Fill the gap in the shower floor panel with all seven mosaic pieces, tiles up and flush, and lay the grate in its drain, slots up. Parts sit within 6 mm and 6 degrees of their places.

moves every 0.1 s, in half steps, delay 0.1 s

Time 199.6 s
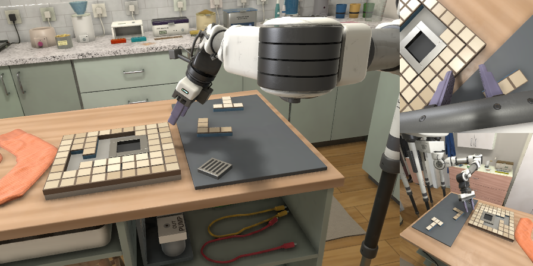C527 R479590449452585519536499593044e525528349

R583502514500460498500
R577512513500464498500
R569522512498468500500
R546530507498478500500
R522530504
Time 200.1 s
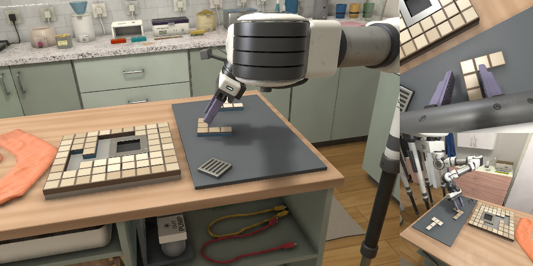C527 R499593452448585504506499600044e519528360

R506520501500496498500
hold
hold
hold
R498506500
R498512500
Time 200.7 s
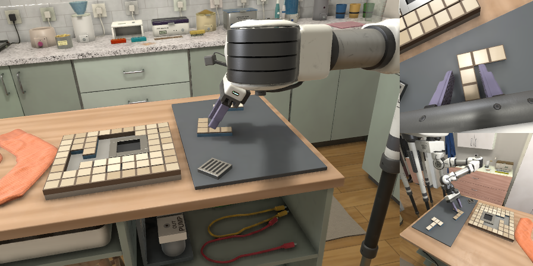C527 R500597452449586502503499600044e517530363

R500516500
R502518500
R500516500
R500512500
R500506500
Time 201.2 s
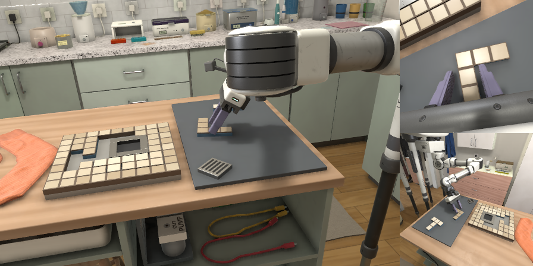C527 R500601452449586502503499600044e517532363

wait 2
R500500500500500500460
R500500500500500500460
R500500500500500500460
R500500500500500500463
hold
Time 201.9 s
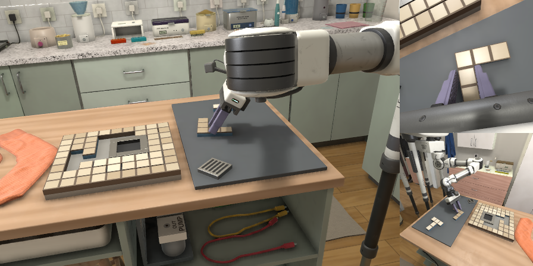C527 R500601452449586502503499600030e517533363

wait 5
R500488500
R496472499500502500500
R478454496500512500500
R459446492500522500500
R441456488500532500500
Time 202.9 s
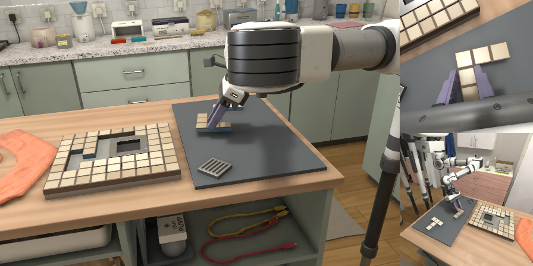C527 R499596452449586504506499600029e518530361

R433474489500538500500
R427488488502538500500
R427496488502538500500
R427500488500540500500e521500467
R429500488500540500500
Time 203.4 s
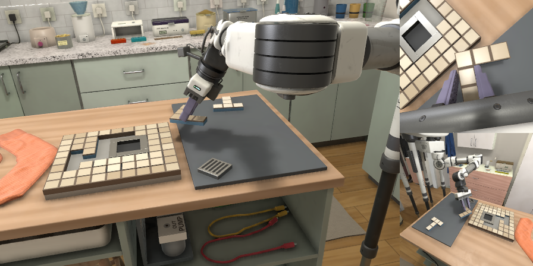C527 R482590449453586519537499593029e525527349

R429498486500540500500
R429500486500540500500
R429498488500540502500
R429500488502540502500
R431498488502540502500
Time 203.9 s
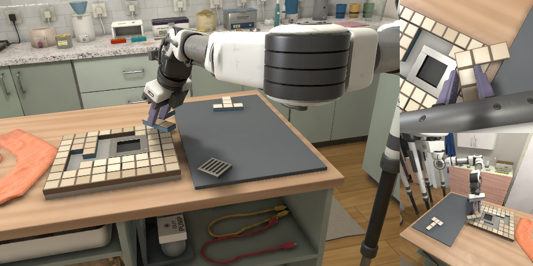C527 R463590446463587534567500574029e527530346

R431500486500540500500
R431500486500540502500
R429500486500540502500
R429500486500538502500
R431500486500538502500
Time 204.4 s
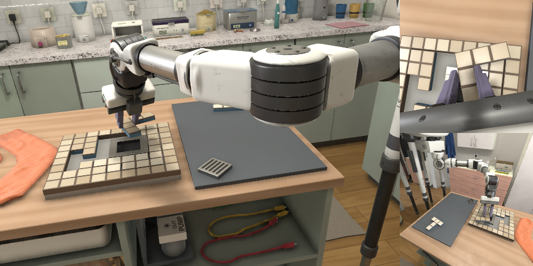C527 R445590443477586545588500547029e522538352

R437510488500536502500
R445518489500532502500
R467526493500520502500
R487526495
R498516498
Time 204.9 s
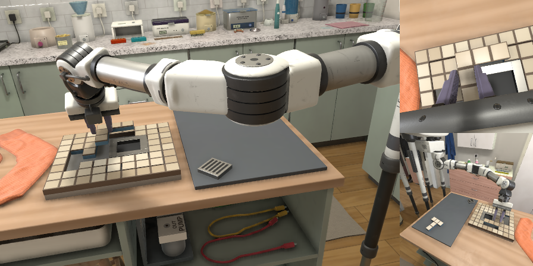C527 R430593440490586549598500520029e515544366

hold
R500500500
hold
R500500500
R500504500
R500508500
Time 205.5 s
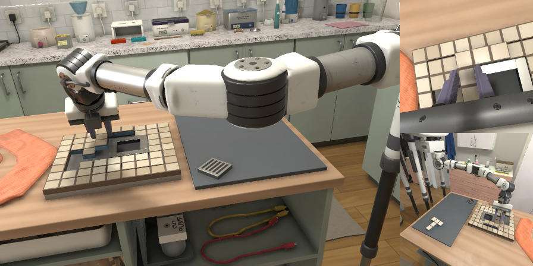C527 R430595440489587549598501520029e515545366

R500512500
R500514500
R500512500
R500510500
hold
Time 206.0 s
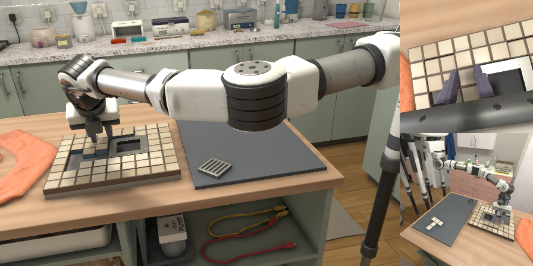C527 R430599440489587549598501520029e515546367

R500502500
hold
hold
R500500500500500500510
R500500500500500500506
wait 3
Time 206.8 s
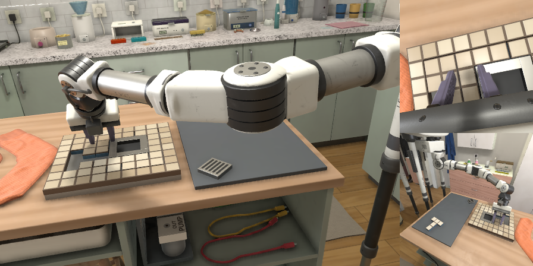C527 R430599440489587549598501520039e515547367

hold
hold
hold
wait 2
R502486502
R505472505500498500500
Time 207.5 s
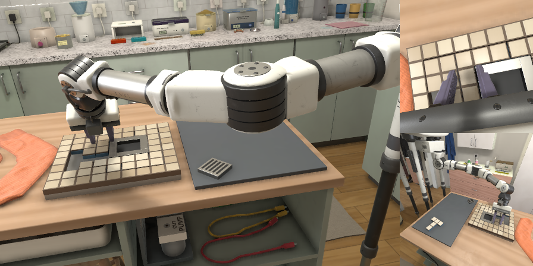C527 R430599440489587549598501520035e515547367

R526460522500488500500
R550462538500474498540
R569472554500466498540
R578486560500462500540
R581496563500460500540
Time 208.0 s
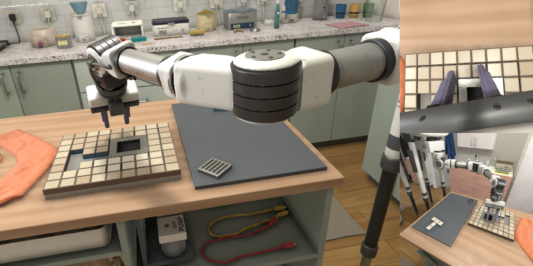C527 R441591449481586546593501537046e518540360

R581500563502460498540
R581500563502460498540
R581500563500460498500e492464521
R581498563500460500500
R581500563500460500500
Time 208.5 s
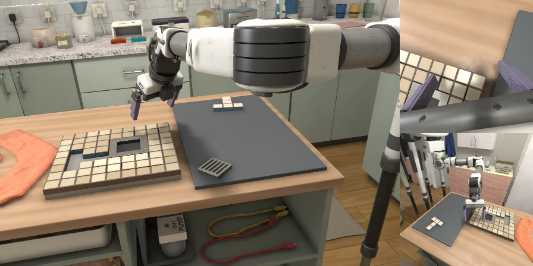C527 R462591465466586538574500567108e519529359

R582500561502460500500
R582500561502458498500
R582500561500458498500
R581500563500460500500
R581500563500460502500
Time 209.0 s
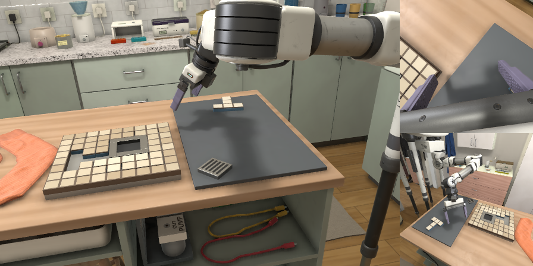C527 R484590481454586524546499589108e513524374

R584500561500460500500
R584500561500460500500
R582504561500460500500
R575514556500464500500
R564524547500470500500
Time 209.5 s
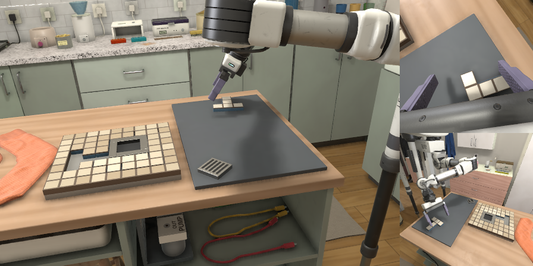C527 R505591496448585507512499599108e510524403

R541530529500480500500
R518528512
R504518503500498500500
hold
hold
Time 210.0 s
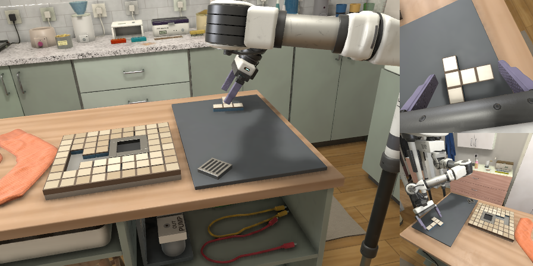C527 R513597501447585501500499600108e511529418

hold
R500504500
R500510500
R500516500
R500518500
R500516500
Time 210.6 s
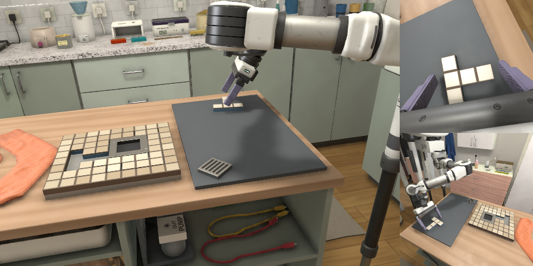C527 R513599501447585501500499600108e511530418

R500512500
hold
hold
R500500500500500500460
R500500500500500500460
R500500500500500500460
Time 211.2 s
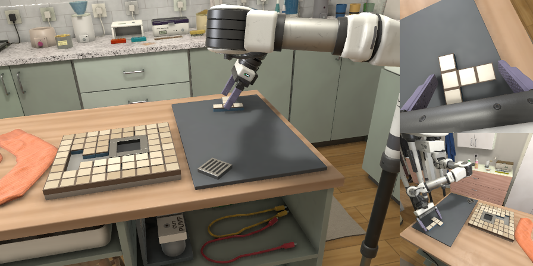C527 R513601501447585501500499600108e511531418

hold
R500500500500500500460
R500500500500500500490
R500500500500500500490
R500500500500500500490
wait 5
R500486500
R496472497
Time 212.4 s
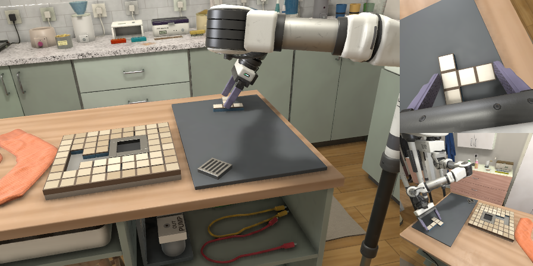C527 R513601501447585501500499600093e511531418

R477456481500510500500
R457448461500520500500
R436456442500528500500
R426472432500532500500
R419488427500536498500
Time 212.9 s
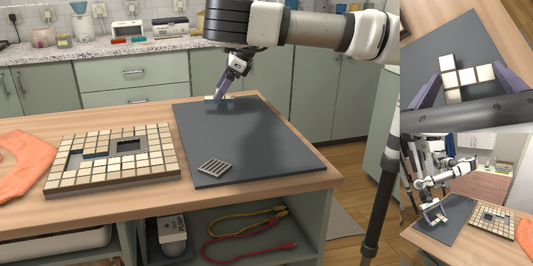C527 R505591495448585507512499599093e510525405

R419496427500538500500
R419500427500536500500
R421500427500536500500e530500390
R419500427500536500500e534498399
R419498427500538500500
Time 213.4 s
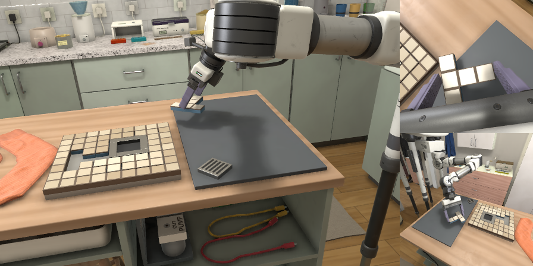C527 R484590476454585523543499590093e514524373

R421498427500538500500
R421500427500538500500
R421500425500536502500
R421500425500536502500
R421498427500538502500
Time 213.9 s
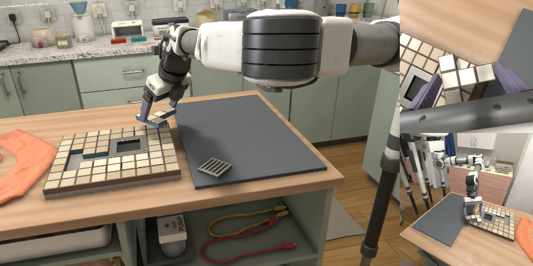C527 R462590457464586537570499571093e522527354

R421500427500538500500
R423500428500538502500
R423500426500538502500
R421500425500538502500
R421502427500538502500
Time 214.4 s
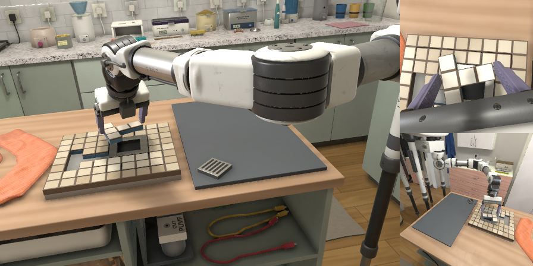C527 R442590438477585547589500545093e523537350

R430510433500534502500
R440518443500528502500
R462526464500518502500
R485526485
R497518495
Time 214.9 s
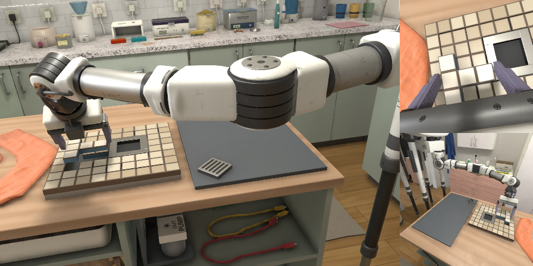C527 R425593423490585551598500519093e517544363

R500506500498500502500
R500500500
hold
hold
R500502500
R500504502
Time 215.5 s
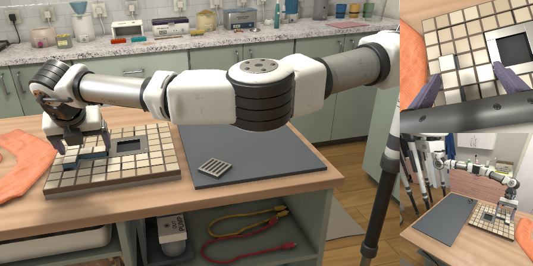C527 R425595423490586550598501519093e517545363

R500510502
R500514500
R500516500
R500512500
hold
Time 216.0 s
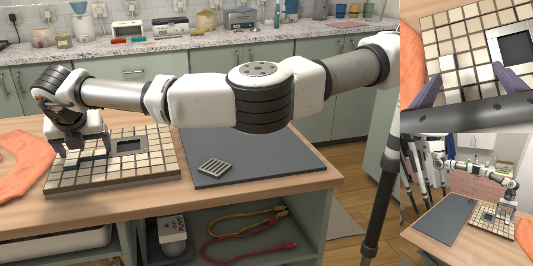C527 R425598423490586550598501519093e517546363

hold
hold
R500500500500500500510
R500500500500500500506
hold
hold
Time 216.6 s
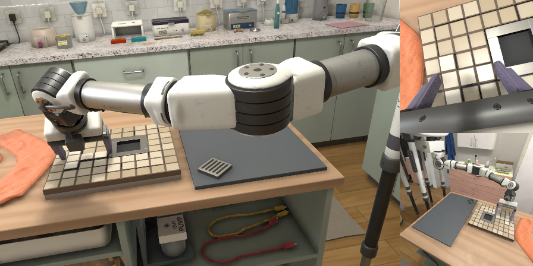C527 R425599423490586550598501519100e517546364

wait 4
R502488498
R509474498500498500500
R534462492500490500500
R565460488498482500471
R591472483498476500500
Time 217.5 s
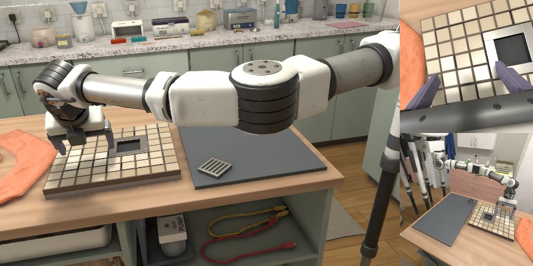C527 R428595423488586550598501521099e519544359

R604486482498472498500
R610496481500470498500
R610500481500470498500
R610500481498470498500
R610500481498470498500
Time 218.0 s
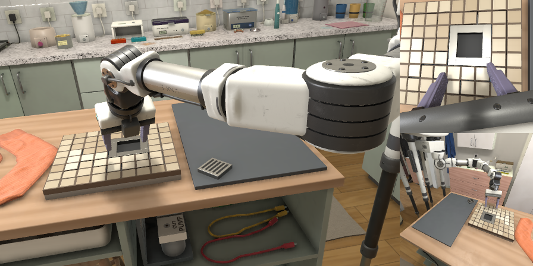C527 R453591417477586545590501545070e538537334

R610500481498470498500
R608500481500468498500
R608502481500468498500
R608504481498470498500e574478466
R599512483498474498500e567492470
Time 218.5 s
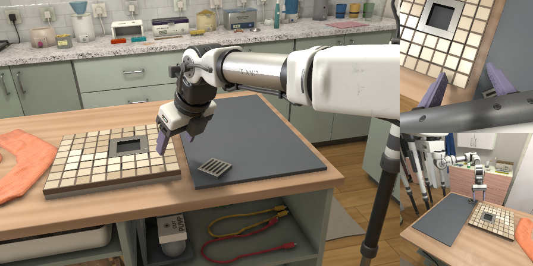C527 R482591412466587537574500568070e558527320

R582522486500478498500e555498478
R551528490500486498500e533508486
R521528496e512514492
R504518499500498500500e498510502
hold
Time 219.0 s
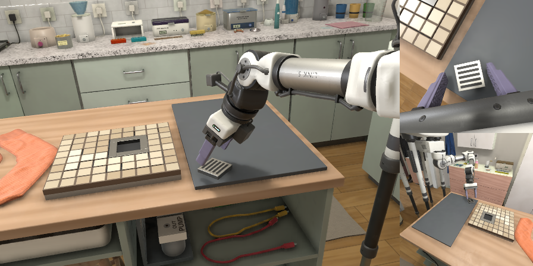C527 R499596409461587531562500579070e569528315

hold
hold
R500508502
R500514502
R500520502
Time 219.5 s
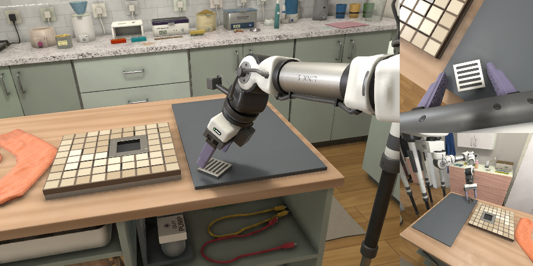C527 R499597409461587531562500579070e569528315

R500522500
R500520500
R500514500
R500508500
hold
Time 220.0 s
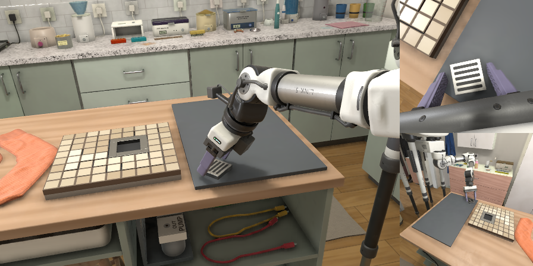C527 R499602409461587531562500579070e568532315

hold
R500500500500500500460
R500500500500500500460
R500500500500500500460
R500500500500500500460
R500500500500500500460
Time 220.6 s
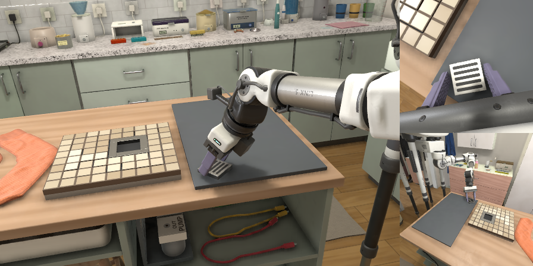C527 R499602409461587531562500579056e568532315

R500500500500500500490
R500500500500500500490
R500500500500500500490
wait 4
R500486500
R496472501500502500500
R478458510500510500500
R453450523500518500500
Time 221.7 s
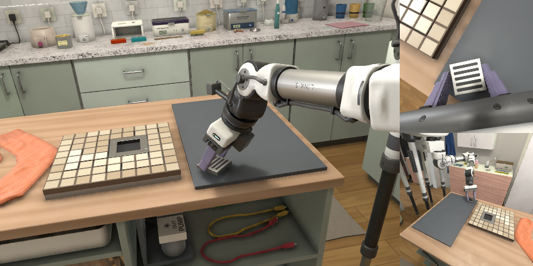C527 R498599409462587531563500578055e568530315

R429458537500528500500
R414472544500534500500
R407486547500536500500
R405494546500536500500
R405498546500538502500
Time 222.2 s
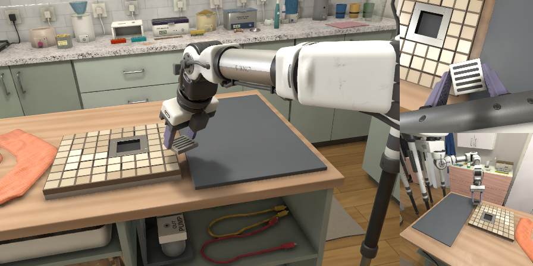C527 R478591420472587540581499559055e552528323

R405500546500538502500
R405500546500538502500
R408502545500536502500
R417510541500532502500
R433520532500526502500
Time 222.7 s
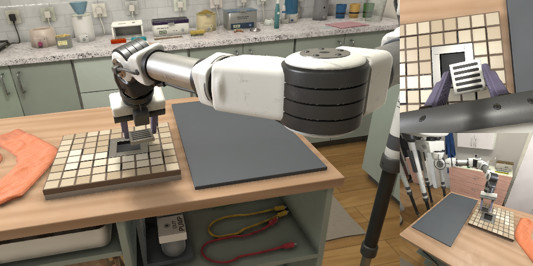C527 R454591432486588546596500529055e531536341

R460526519500516502500
R482524507
R496514499
R500506498500500500500
hold
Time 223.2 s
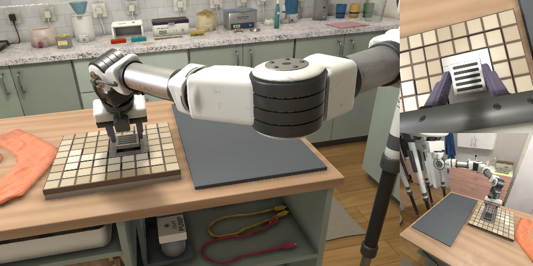C527 R447596436490588547598501519055e523541350

hold
R500502500
R500506500
R500510500
R500510498
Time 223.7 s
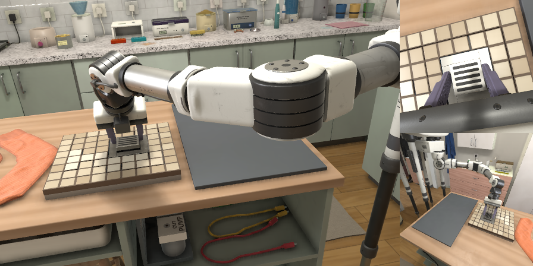C527 R447598435490588547598500519055e523542350

R500508498
R500506500
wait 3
R500500500500500500510
R500500500500500500506
hold
hold
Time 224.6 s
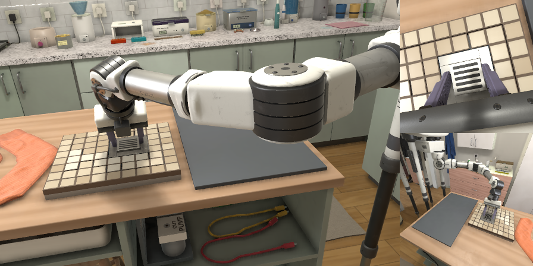C527 R447599435490588547598500519055e523543351

hold
hold
hold
hold
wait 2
R500488500
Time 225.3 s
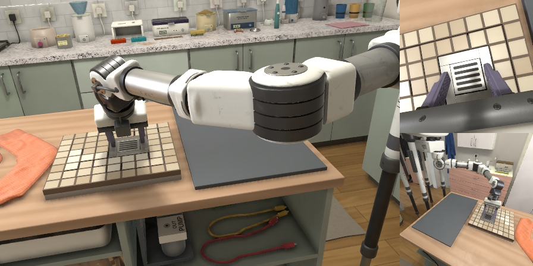C527 R447599435490588547598501519061e523543351

R502472498500500500540
R507448497500500500540
R513428496500500498540
R525412495500500500540
R540410492500500500540
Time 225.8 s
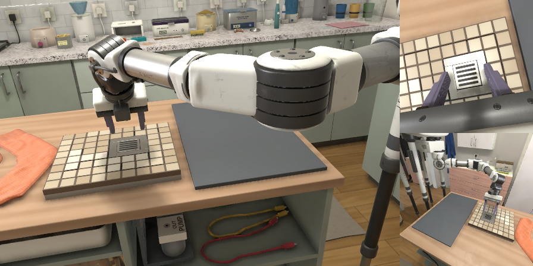C527 R449587435491588547598500519065e524538349

R551418490500500500538
R553432488
R545454490
R529474496
R513490496
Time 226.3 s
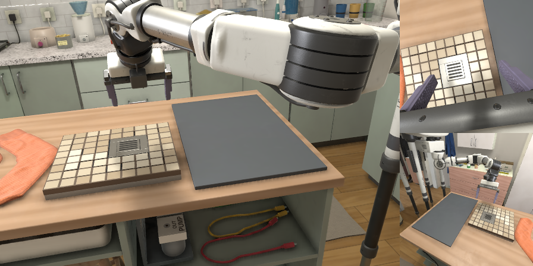C527 R461570432490588547598501520110e531527341

hold
R500500500
hold
hold
hold
